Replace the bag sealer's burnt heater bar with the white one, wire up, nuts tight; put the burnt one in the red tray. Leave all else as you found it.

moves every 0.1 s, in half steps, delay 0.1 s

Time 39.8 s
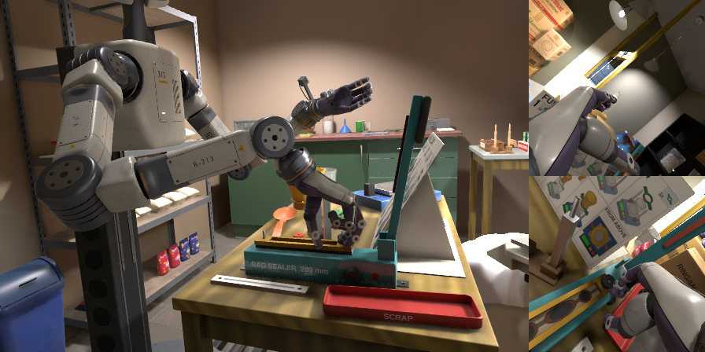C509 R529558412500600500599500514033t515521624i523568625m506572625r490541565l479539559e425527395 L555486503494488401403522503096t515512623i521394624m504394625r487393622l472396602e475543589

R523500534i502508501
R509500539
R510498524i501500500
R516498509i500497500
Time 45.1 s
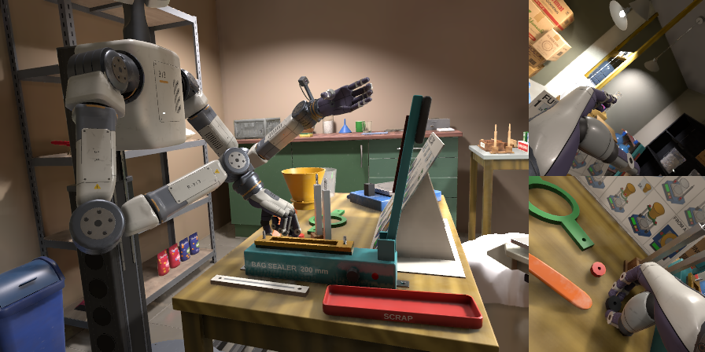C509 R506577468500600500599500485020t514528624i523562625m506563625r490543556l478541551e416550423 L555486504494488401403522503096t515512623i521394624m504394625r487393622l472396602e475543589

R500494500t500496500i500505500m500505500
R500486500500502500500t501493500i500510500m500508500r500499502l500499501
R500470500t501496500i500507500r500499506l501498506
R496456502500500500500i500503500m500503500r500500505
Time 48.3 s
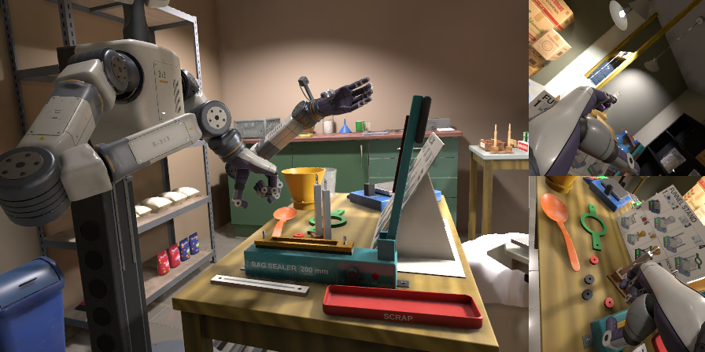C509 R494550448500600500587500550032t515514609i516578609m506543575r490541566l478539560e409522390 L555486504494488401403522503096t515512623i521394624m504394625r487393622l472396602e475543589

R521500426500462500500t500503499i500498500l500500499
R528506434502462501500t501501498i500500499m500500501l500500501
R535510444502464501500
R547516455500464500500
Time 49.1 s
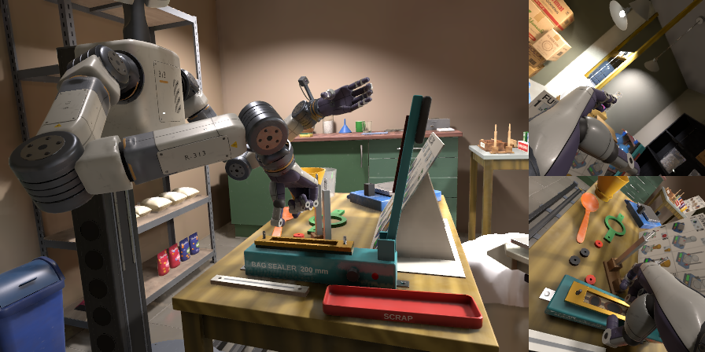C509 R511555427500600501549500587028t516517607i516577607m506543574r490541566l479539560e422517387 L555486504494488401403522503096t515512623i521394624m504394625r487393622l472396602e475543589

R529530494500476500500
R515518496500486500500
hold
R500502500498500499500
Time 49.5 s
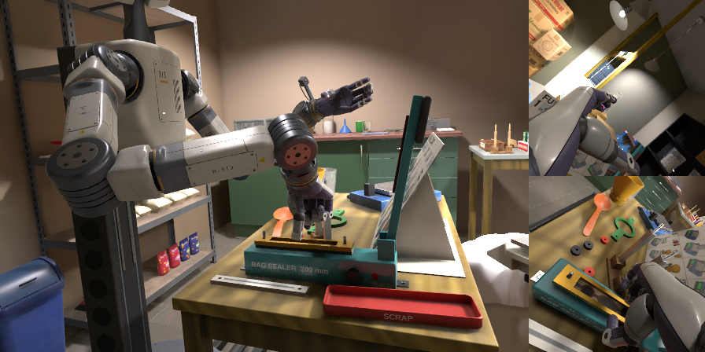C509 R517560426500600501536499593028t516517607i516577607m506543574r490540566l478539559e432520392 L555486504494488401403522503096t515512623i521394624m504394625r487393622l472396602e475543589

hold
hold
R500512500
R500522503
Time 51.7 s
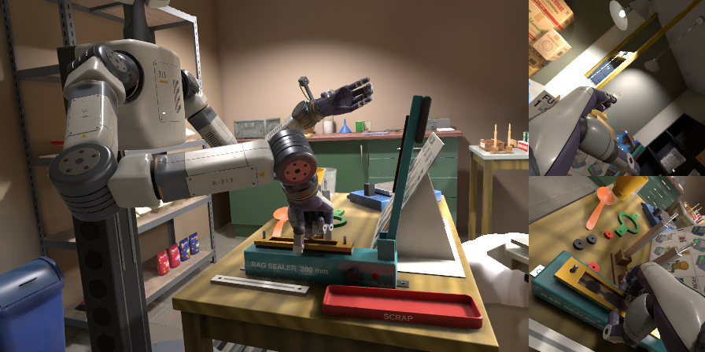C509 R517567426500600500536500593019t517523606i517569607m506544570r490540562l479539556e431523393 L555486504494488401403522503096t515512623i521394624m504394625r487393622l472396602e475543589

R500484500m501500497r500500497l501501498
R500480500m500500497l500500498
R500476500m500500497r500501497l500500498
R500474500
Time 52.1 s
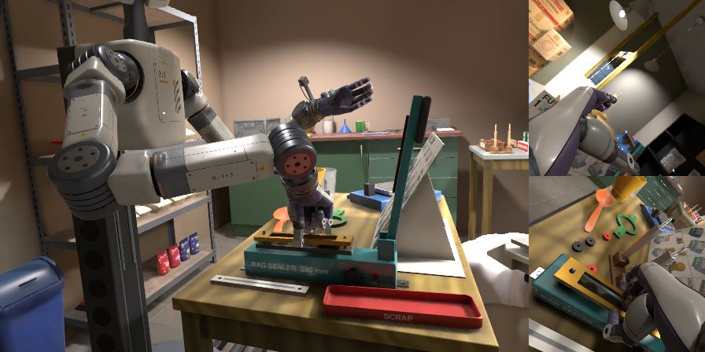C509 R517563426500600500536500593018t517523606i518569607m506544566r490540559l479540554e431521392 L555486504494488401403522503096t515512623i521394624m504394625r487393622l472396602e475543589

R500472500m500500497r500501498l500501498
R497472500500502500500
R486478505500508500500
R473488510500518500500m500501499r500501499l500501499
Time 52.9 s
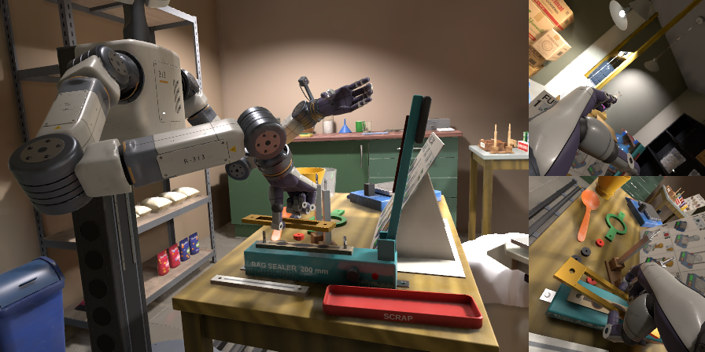C509 R506556429500600500558500581019t517523606i518569607m506545563r490542556l478541551e417517387 L555486504494488401403522503096t515512623i521394624m504394625r487393622l472396602e475543589

R446492520502538501500
R448492524502538501500
R455494532502538501500
R462496539500538503500e466500503
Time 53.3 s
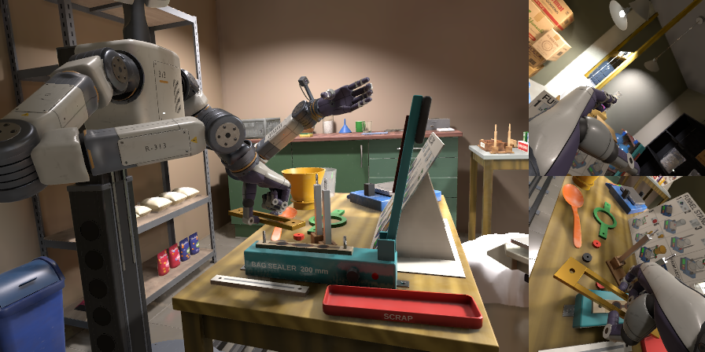C509 R497554433500600500576500565019t517523606i518569607m506545563r490543556l478541551e407511383 L555486504494488401403522503096t515512623i521394624m504394625r487393622l472396602e475543589

R468500548500538503500e479526515
R473504555502538504500
R476504554502538504500
R476506554502540504500
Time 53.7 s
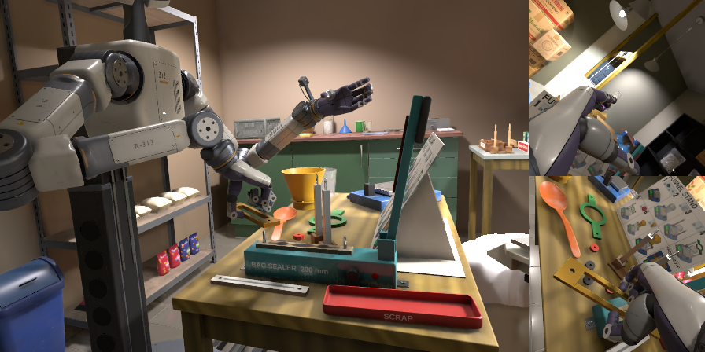C509 R490555444498600501591501542019t517523606i518569607m506545563r490543556l478541551e402515386 L555486504494488401403522503096t515512623i521394624m504394625r487393622l472396602e475543589

R480510552499538504500
R485518548499538504500
R492526546498538503500
R493532544498538503500
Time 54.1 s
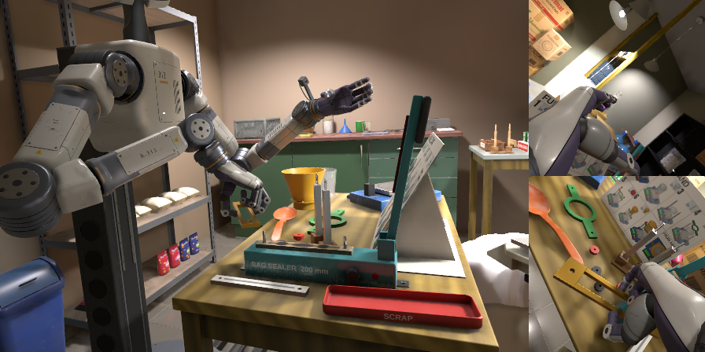C509 R486558454496600502599504515019t517523606i518569607m506545563r490543556l478541551e403529395 L555486504494488401403522503096t515512623i521394624m504394625r487393622l472396602e475543589

R496534544497538500500
R495538541496538499500
R495538541497538498500
R495538541496536495500
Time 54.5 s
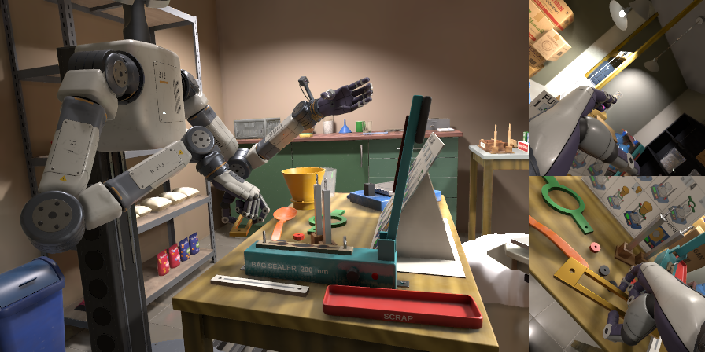C509 R485566464496600502599504484019t517523606i518569607m506545563r490543556l478541551e403545415 L555486504494488401403522503096t515512623i521394624m504394625r487393622l472396602e475543589

R496546536496532495500
R496552529496526495500
R497554518498516496500
R499550509498508499500
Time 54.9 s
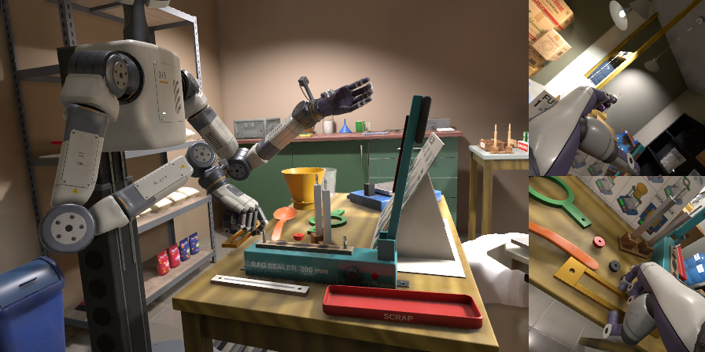C509 R484575470500600500594500466019t517523606i518569607m506545563r490543556l478541551e400550425 L555486504494488401403522503096t515512623i521394624m504394625r487393622l472396602e475543589

R499538502500504500500
R500522500
hold
R500502500
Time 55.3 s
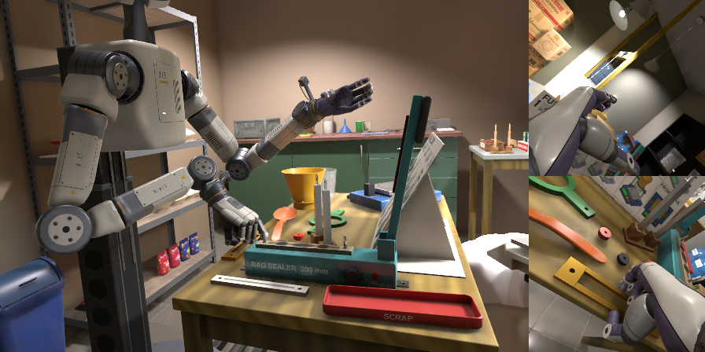C509 R484582471500600500593500464019t517523606i518569607m506545563r490543556l478541551e397551428 L555486504494488401403522503096t515512623i521394624m504394625r487393622l472396602e475543589

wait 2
Rt500505499i500494499
R500500500t499500500i500499500
Rt500498500i500502500
R501500498t500496500i500504500
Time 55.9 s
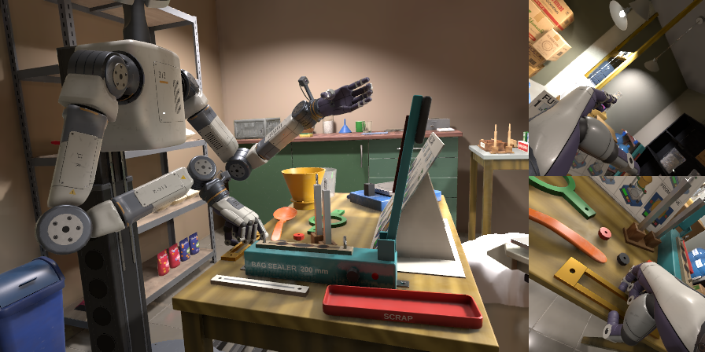C509 R484582471500600500593500464020t517522607i517570607m506545563r490543556l478541551e397551428 L555486504494488401403522503096t515512623i521394624m504394625r487393622l472396602e475543589

Rt498494501i500506500m500499503r500499502l500499501
R500498500t497494500i499507500m500500506r500497503l501498503
R500492500t498496500m500499507r500498506l501498505
R500486500t500498499i499501500m500500506r500499504
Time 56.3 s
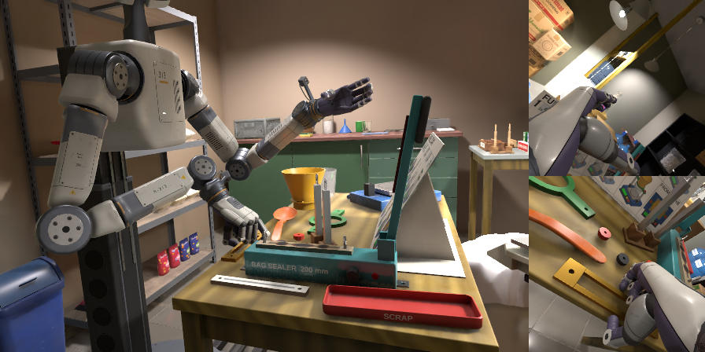C509 R484582471500600500593500464030t515516607i517577607m506544567r490540559l478540553e397551428 L555486504494488401403522503096t515512623i521394624m504394625r487393622l472396602e475543589

R500478500t502501499m500500505
R500476500r500500502l500500502
R500482500t501501500m500500502
Rr500500502l500500502
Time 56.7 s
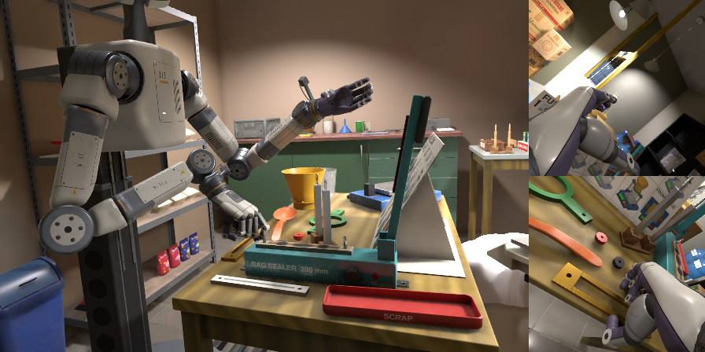C509 R484577470500600500593500464029t516517607i516577607m506544573r490540563l478539557e398551428 L555486504494488401403522503096t515512623i521394624m504394625r487393622l472396602e475543589

Rr500500502
Rr500500502l501500502
R500498500500498500500t501506499i501495500r500500502
R502486494496492499500
R504472488491484499500t500504500i500495500
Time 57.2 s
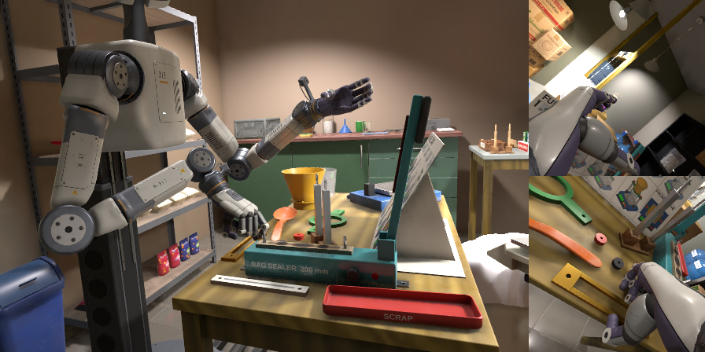C509 R484576470500600500594500465024t517520606i517575607m506544574r490540566l479539560e398551428 L555486504494488401403522503096t515512623i521394624m504394625r487393622l472396602e475543589

R504460481488476499500t500501500i500499500e522482456
R503452475487470501500i500499500
R505450469486470505500i501497499r500500499l500500499
R507456470487472511500t500499500i500500501r499500500l499500500
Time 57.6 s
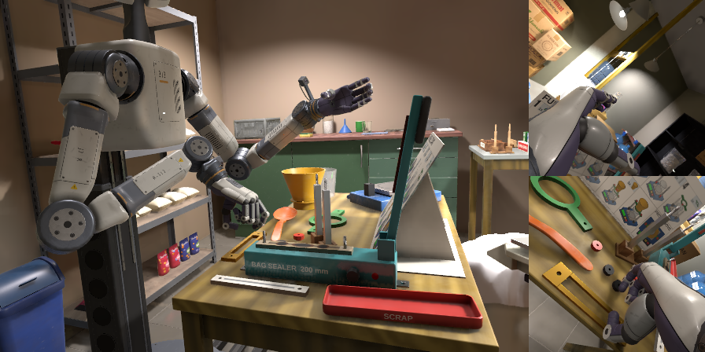C509 R485568466501600491598497483020t517522606i517572607m506544574r490540566l479539560e403548420 L555486504494488401403522503096t515512623i521394624m504394625r487393622l472396602e475543589

R511466471492474519500t500500501l499500500
R512474469494476525500i500501500l500500501
R511478468498476523500t500501500l501500500
R508478471504474518500r501500500
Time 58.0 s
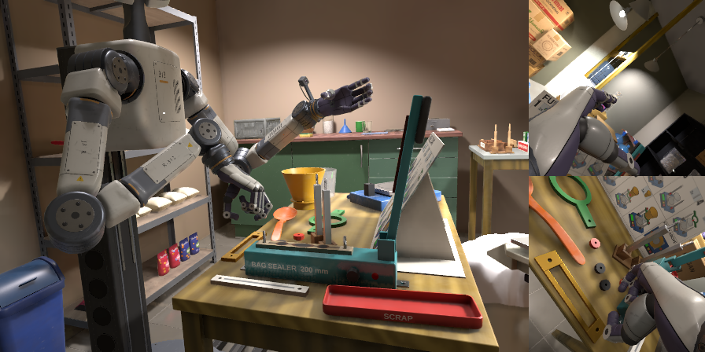C509 R486561459490598484599511501020t517522607i517571608m506544574r489540566l478539560e412544413 L555486504494488401403522503096t515512623i521394624m504394625r487393622l472396602e475543589

R507480470510472510500
R507480470516470502500
R504480471516470494500
R502478470513470489500
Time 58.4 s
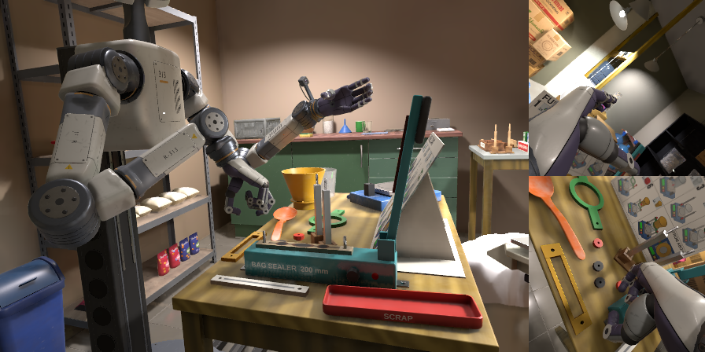C509 R488556453487599489596515523020t517523606i517571607m506544574r490540566l479539560e413537404 L555486504494488401403522503096t515512623i521394624m504394625r487393622l472396602e475543589

R503478468507472483500
R503478468502476477500
R504480471497480473500
R508484471491482471500
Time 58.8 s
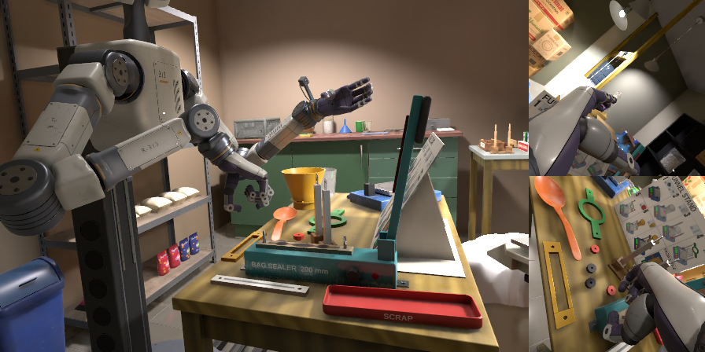C509 R489552447502600492591501541020t517523606i517571607m506544574r490540566l479539560e404528395 L555486504494488401403522503096t515512623i521394624m504394625r487393622l472396602e475543589

R513492472483488473500
R517496473479490475500
R525498469478486476500
R530498462480482480500
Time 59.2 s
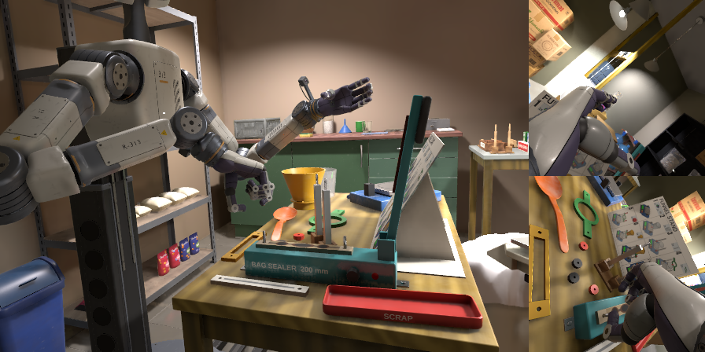C509 R494550439525595480584489552020t517523606i517571607m506544574r490540566l479539560e395520390 L555486504494488401403522503096t515512623i521394624m504394625r487393622l472396602e475543589

R535500458482474487500
R539504459484468491500
R544510463484466491500
R547518469486466492500
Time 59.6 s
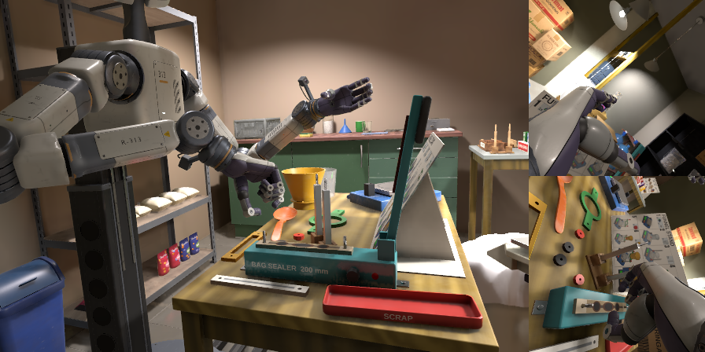C509 R501550432536590475573490568020t517523606i517571607m506544574r490540566l479539560e397513385 L555486504494488401403522503096t515512623i521394624m504394625r487393622l472396602e475543589

R551524477486466492500
R550528482485466494500
R548532485485466494500
R542534486487466493500
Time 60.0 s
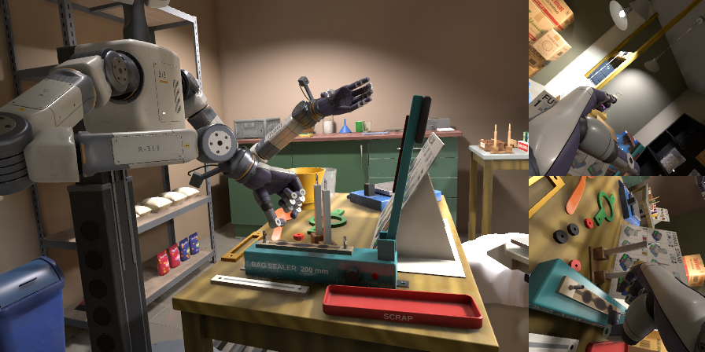C509 R512555427546585476553495584020t517523606i517571607m506544574r490540566l479539560e404509382 L555486504494488401403522503096t515512623i521394624m504394625r487393622l472396602e475543589

R531532491489472495500
R519526494491478496500
R508516499
R501506498498496499500
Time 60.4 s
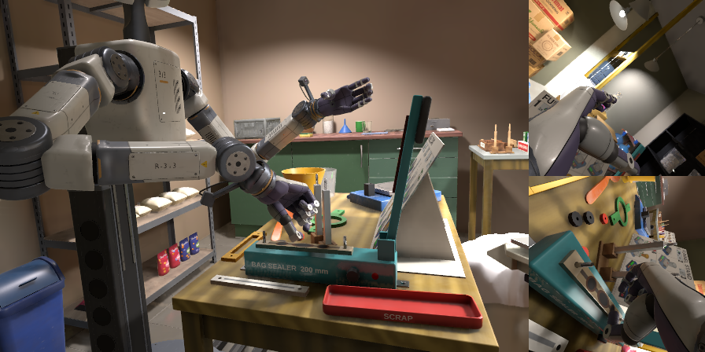C509 R518561426553582479537500593020t517523606i517571607m506544574r490540566l479539560e410511383 L555486504494488401403522503096t515512623i521394624m504394625r487393622l472396602e475543589

hold
hold
hold
R500512500
R500524500
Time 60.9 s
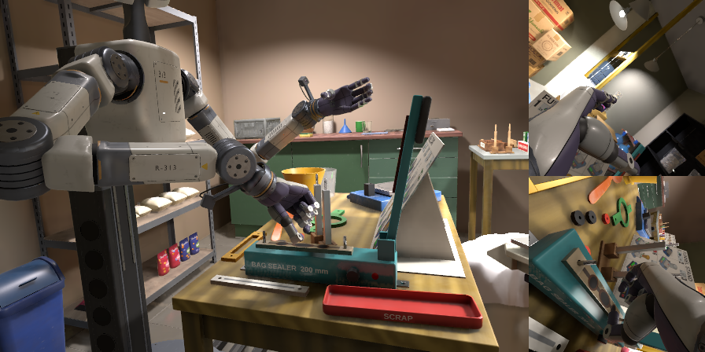C509 R518561426553582479536500593020t517523606i517571607m506544574r490540566l479539560e411511383 L555486504494488401403522503096t515512623i521394624m504394625r487393622l472396602e475543589

R500528500
R502522501
R502516501
R500514500
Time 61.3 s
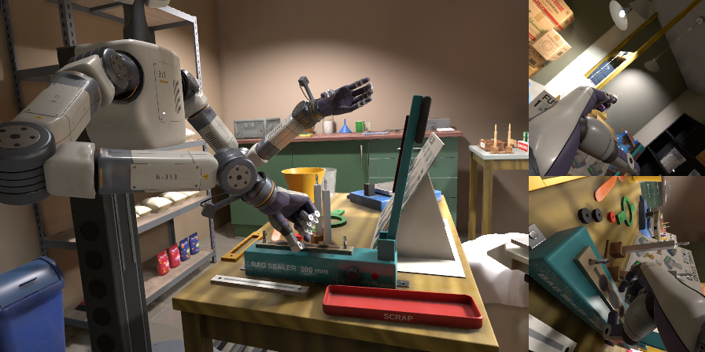C509 R518566426553582479536500593020t517523606i517571607m506544574r490540566l479539560e411513384 L555486504494488401403522503096t515512623i521394624m504394625r487393622l472396602e475543589

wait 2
Ri499500501
hold
Rt501504500i500496501
Rt501505500
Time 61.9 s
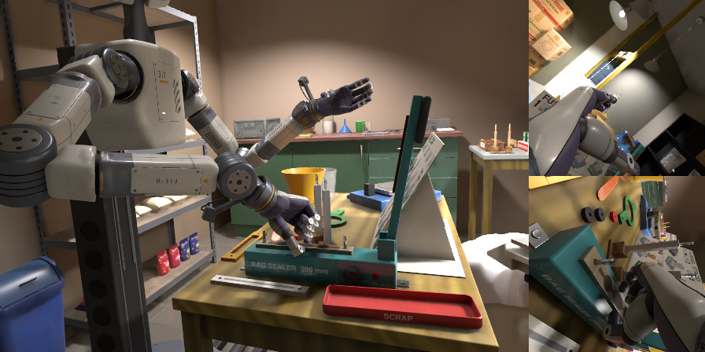C509 R518568426554582479536500593019t516523606i517571607m506544574r490540566l479539560e411514385 L555486504494488401403522503096t515512623i521394624m504394625r487393622l472396602e475543589

Ri501495500
Ri501495500
Rt500500501i500495500
Rt500496500i501495500
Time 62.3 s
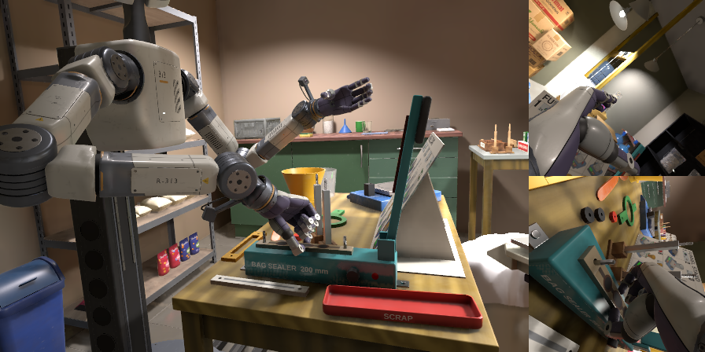C509 R518567426554582479536500593013t517527606i517566607m506544574r490540566l479539560e411514385 L555486504494488401403522503096t515512623i521394624m504394625r487393622l472396602e475543589

Rt500500499i500498499
Rt501506498i501496498m500500498r500500498l500500498
Rt501511497i502492496m500500497r500500497
Rt501509497m500500497l501500497
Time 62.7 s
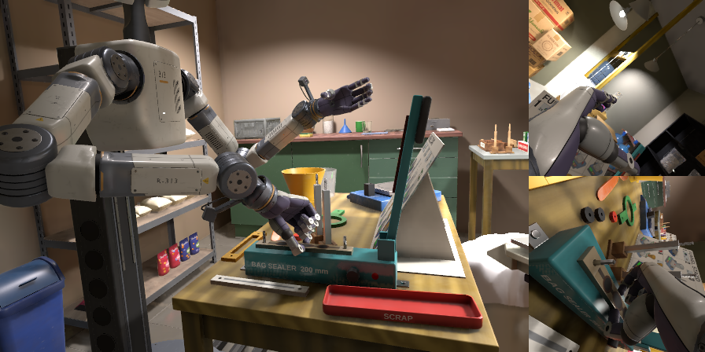C509 R518568426554582479536500593012t517527606i518564607m506544573r490540565l479539559e411514385 L555486504494488401403522503096t515512623i521394624m504394625r487393622l472396602e475543589

Rt501510497i502489496m500500497r500500497
R500500500m500500497r500500497l501501497
R498496499t501510496m500500497
R500490497m500500497r500500497l500500498
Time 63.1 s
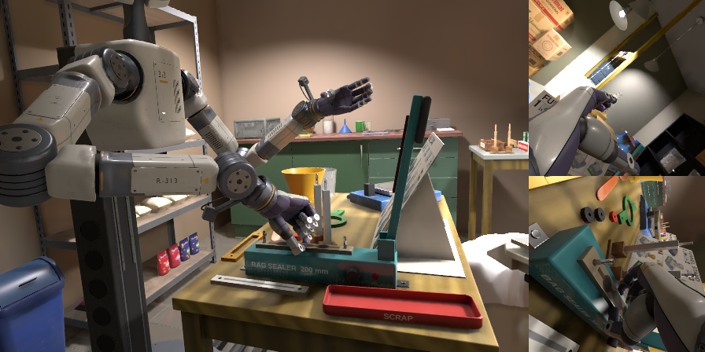C509 R518567426554582479536500593011t517528607i518564608m506544569r491540562l479539556e411514385 L555486504494488401403522503096t515512623i521394624m504394625r487393622l472396602e475543589

R501482498t500507497i500492496m500500497l500500498
R500472500t500503498i500494497m500500497r499501497l500500498
R500468500m500500497l500501498
R500464500m500501498
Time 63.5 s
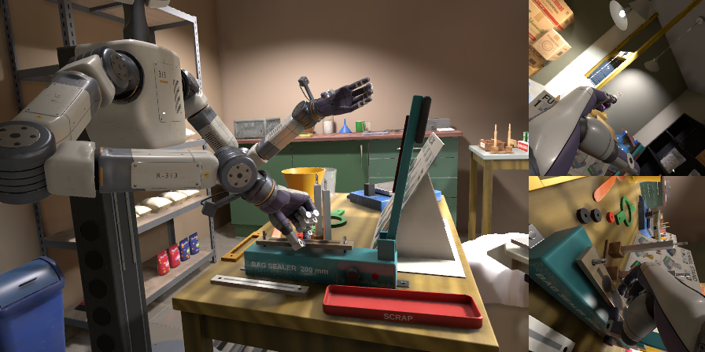C509 R518563426553582479536500593011t517528607i518564608m507544565r490540558l479540553e411511383 L555486504494488401403522503096t515512623i521394624m504394625r487393622l472396602e475543589

R500462497500498500500t500504498m500501498r500501499l500501499
R495470477500496500500t500505497i501493496l500501499
R492482450500494500500t500506497i502491496r500501499
R493494421500492500500t500508497r500501499
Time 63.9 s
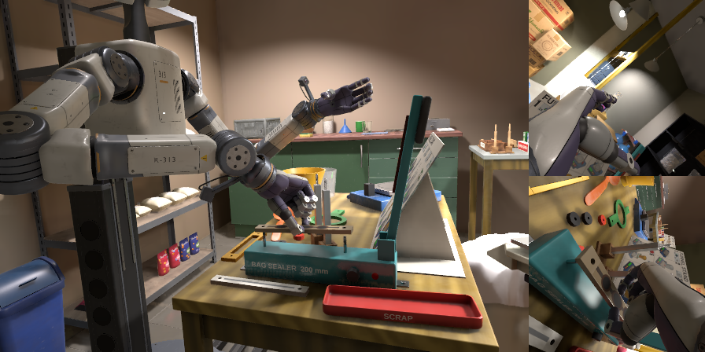C509 R518557424554582480535500594011t518528607i518564608m507545563r490541557l478541551e410507382 L555486504494488401403522503096t515512623i521394624m504394625r487393622l472396602e475543589

R502502405500490500500t500509496i502489495r500502499e489484495
R523512406502492501500t500510495
R547518418502494501500
R571524433
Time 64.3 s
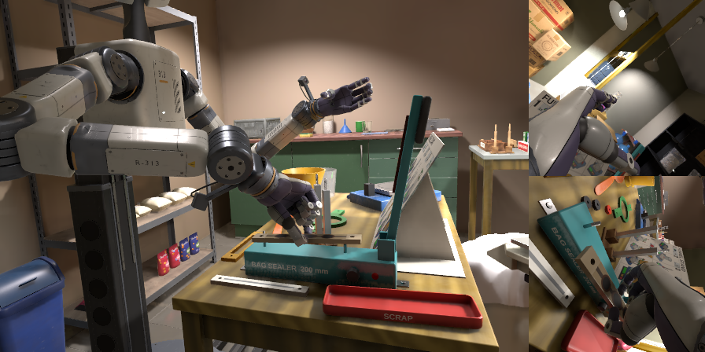C509 R519557406555582483529500596011t518528607i518564608m507545562r490543556l478541551e409504380 L555486504494488401403522503096t515512623i521394624m504394625r487393622l472396602e475542589

R588526443499498502500i502488494
R597528451499500504500
R596530456499500504500
R585536460500500507500
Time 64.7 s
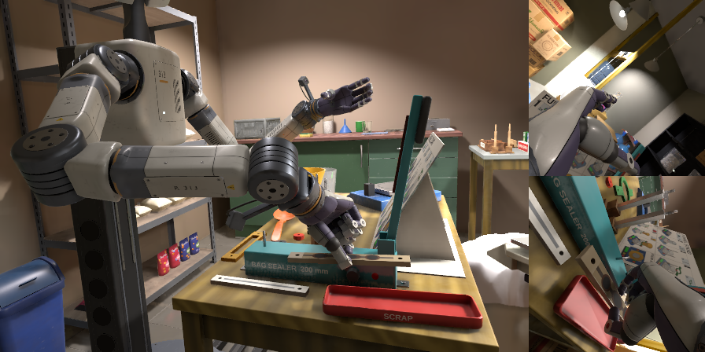C509 R536563394554583485527499596011t518528607i518564608m507545562r490543556l478541551e427515387 L555486504494488401403522503096t515512623i521394624m504394625r487393622l472396602e475542589

R568540467502500511500
R542544479503502517500
R521542491503502517500
R507532497502502511500
